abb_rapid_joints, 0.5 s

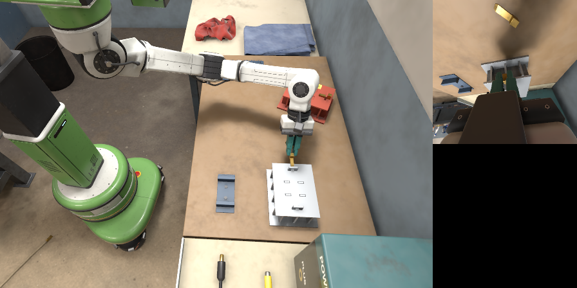R joints -47 56 65 74 -73 -90 -115, 885 -1 90, 5 -42 -91, 99 12 0, 11. Torso joints 484. Base. Camera 738 -501 823, -12 55 -83, 98 18 -3
MoveAbsJ [-47.0,56.4,65.3,74.2,-73.0,-90.5,-114.7], vmax, fine, tool0;
g_MoveTo 10.9;
Set_torso [483.9];
Set_base [0.0,0.0,0.0];

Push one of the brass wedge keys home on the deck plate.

MoveAbsJ [-44.8,56.2,65.2,74.2,-72.3,-90.0,-116.7], vmax, fine, tool0;
g_MoveTo 0.0;
Set_base [0.0,0.1,0.0];
